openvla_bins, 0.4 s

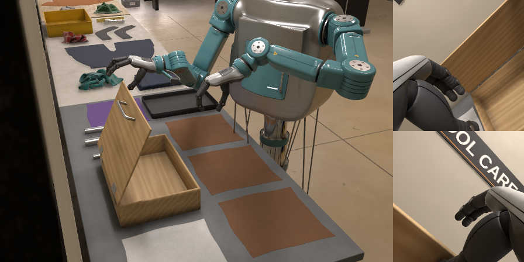R -266 -170 1437, -75 66 5, -56 -60 -57, 70, tips 15 5 124, 21 89 125, 4 90 125. L 43 -76 1302, -24 89 39, 91 6 42, 45, tips 15 -17 124, 21 -77 125, 4 -77 125. Base. Camera 1736, 0 -87 -48

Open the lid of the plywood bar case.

99 122 113 129 130 125 180 128 128 128 128 128 128 128 128 128 128 128 128 128 128 128 118 128 128 128 128 128 128 128 128 128 128 128 128
